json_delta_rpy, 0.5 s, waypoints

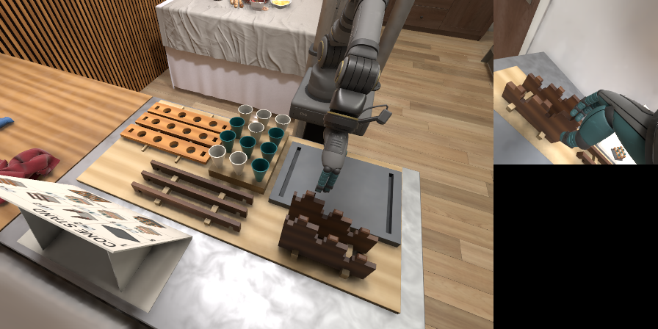R 594 82 202, -1 0 -100, 100 -1 -1, 30, tips 13 18 105, 18 61 105, 3 61 105. Base. Camera 957 44 636, -59 -24 -77, -39 92 1

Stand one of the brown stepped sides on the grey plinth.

{"arm": {"position": {"x": 37.5, "y": 33.7, "z": -35.3}, "rotation": {"roll": 0.1, "pitch": -0.5, "yaw": -0.1}, "thumb": {"thumb_x": -0.1, "thumb_y": 0.4, "thumb_z": 0.1}, "index": {"index_x": 0.0, "index_y": 0.2, "index_z": -0.6}, "middle": {"middle_x": 0.0, "middle_y": -0.1, "middle_z": -0.8}}, "base": {"forward": 0.1, "left": 0.0, "turn_left": 0.0}}
